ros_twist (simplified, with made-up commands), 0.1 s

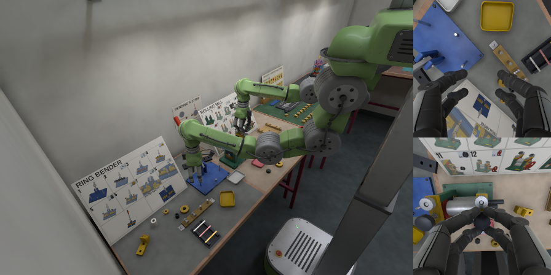R 529 36 180, 0 0 -100, -1 -100 0, 4, tips 19 -10 147, 18 10 146, -18 10 147, -18 -8 146. L 488 433 149, 0 -1 -100, -72 70 -1, 49, tips 19 33 147, 18 -32 146, -18 -32 146, -18 32 146. Base. Camera -63 849 841, 61 -55 -58, -71 -71 -7

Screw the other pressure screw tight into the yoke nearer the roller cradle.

right_twist: {linear: {x: 0.000, y: 0.000, z: 0.000}, angular: {x: -0.01, y: -0.04, z: -0.52}}
right_gripper: {position: 0.000}
right_thumb: {thumb_x: 0.000, thumb_y: 0.000, thumb_z: 0.000}
right_index: {index_x: 0.000, index_y: 0.000, index_z: 0.000}
right_middle: {middle_x: 0.000, middle_y: 0.000, middle_z: 0.000}
right_ring: {ring_x: 0.000, ring_y: 0.000, ring_z: 0.000}
left_twist: {linear: {x: 0.000, y: 0.000, z: 0.000}, angular: {x: 0.00, y: 0.00, z: 0.00}}
left_gripper: {position: 0.049}
left_thumb: {thumb_x: 0.000, thumb_y: 0.000, thumb_z: 0.000}
left_index: {index_x: 0.000, index_y: 0.000, index_z: 0.000}
left_middle: {middle_x: 0.000, middle_y: 0.000, middle_z: 0.000}
left_ring: {ring_x: 0.000, ring_y: 0.000, ring_z: 0.000}
cmd_vel: {linear: {x: 0.000, y: 0.000}, angular: {z: 0.00}}
